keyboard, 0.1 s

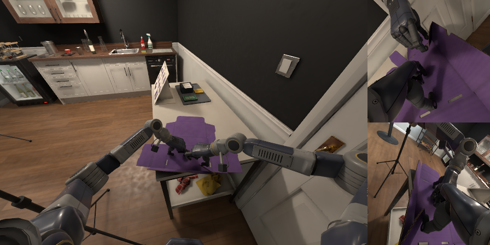R 60 545 338, -13 99 5, -93 -14 34, 32, tips 15 14 108, 16 79 109, 6 44 74, -10 40 66, -21 39 59. L -29 591 409, 1 100 1, -100 1 8, 32, tips 16 -15 108, 16 -79 109, 6 -43 74, -10 -40 66, -21 -39 59. Base. Head 3 40. Camera 592, 0 64 76, 100 0 0

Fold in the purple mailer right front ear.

R> x1 L> z2
